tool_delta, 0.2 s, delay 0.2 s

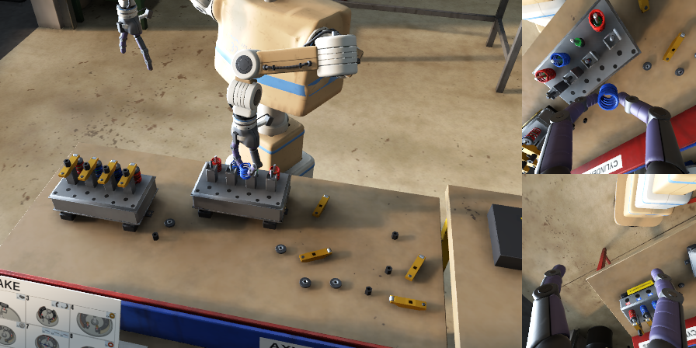R -399 844 1454, 0 100 0, 71 0 -70, 126, tips 0 -74 146, 0 74 147. L -35 916 1007, 0 100 0, 65 0 -76, 25, tips 0 20 146, 0 -22 146. Base. Camera 1142, 0 68 73, 100 -1 0

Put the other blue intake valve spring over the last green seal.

R501500500500500500500t500500500i500500500 L546465502501500493485t500485494i500522491
